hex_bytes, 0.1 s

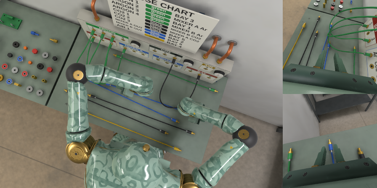R 352 1196 58, 60 77 -22, -34 0 -94, 26. L -109 1091 228, -60 77 21, 34 0 94, 28. Base. Camera 2072, 0 99 16, 100 0 0

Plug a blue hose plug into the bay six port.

7E67FF855800800800C49800800800800800800BFC800800800
